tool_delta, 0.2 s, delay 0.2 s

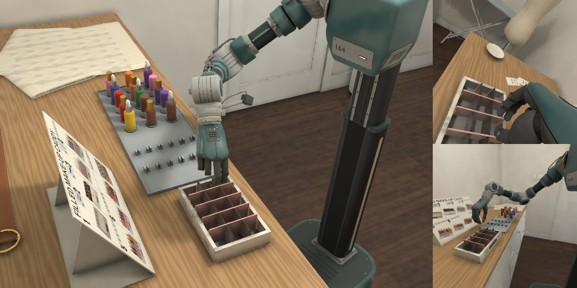R 19 763 885, 2 100 -4, 14 -5 -99, 15, tips 15 32 125, 24 62 126, 6 62 125, -10 41 66, -21 40 59. Base. Camera 913, 1 60 80, 100 -2 0

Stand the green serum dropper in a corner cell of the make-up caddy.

R468410490501499536502t500499500i500501500m500501500l500500500 B500500500
